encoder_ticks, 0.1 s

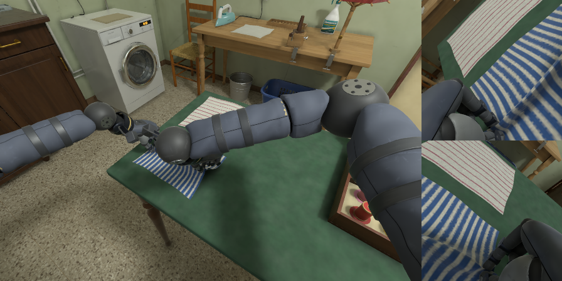R joints 95 2 -105 99 -115 98 -49, 483 39 852, 0 0 -100, 85 -53 0, 0, tips 15 38 123, 17 52 124, 6 45 63, -11 43 56, -22 42 51. L joints 71 55 -80 95 78 -48 2, 590 222 817, 0 -1 -100, -78 62 -1, 0, tips 15 -39 125, 17 -52 126, 6 -44 67, -9 -40 59, -21 -39 54. Torso joints 606. Base. Head 2 45. Camera 131 3 1319, 71 2 -71, 3 -100 0
3133,2071,848,3180,735,3163,1487,0,15,38,123,17,52,124,6,45,63,-11,43,56,-22,42,51,2857,2670,1133,3127,2933,1507,2066,0,15,-39,125,17,-52,126,6,-44,67,-9,-40,59,-21,-39,54,606,0,0,2048,2071,2561

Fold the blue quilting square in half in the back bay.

3134,2071,849,3180,736,3163,1486,0,17,49,120,19,43,120,6,45,63,-10,43,56,-21,42,51,2858,2670,1134,3128,2935,1504,2066,0,16,-55,120,19,-38,120,6,-44,64,-9,-41,57,-21,-40,52,606,0,0,2048,2070,2561
